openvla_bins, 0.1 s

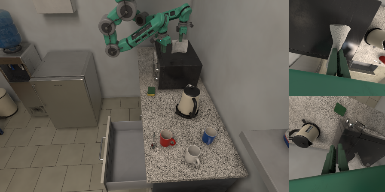R 144 -320 1266, 15 64 76, -58 -57 59, 9. L 292 -445 1418, -2 73 69, 6 69 -72, 4. Base. Camera 1953, 1 -73 -69

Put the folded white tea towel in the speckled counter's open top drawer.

128 128 128 128 128 128 23 128 128 128 128 128 128 0 128 128 128
